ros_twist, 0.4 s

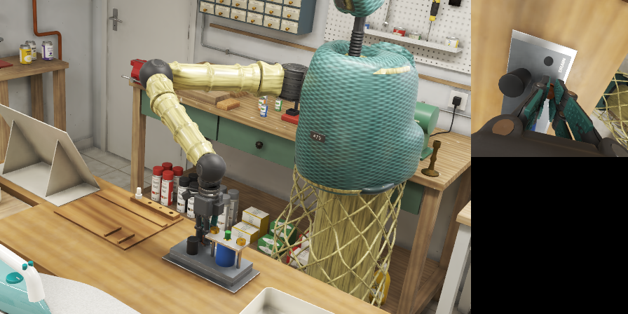R 680 -42 75, 0 0 -100, -99 -14 0, 10. Camera 1878 1053 1042, -70 -59 -39, -67 74 9

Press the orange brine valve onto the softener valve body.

twist: {linear: {x: 0.001, y: 0.000, z: -0.017}, angular: {x: 0.00, y: 0.00, z: 0.00}}
gripper: {position: 0.000}
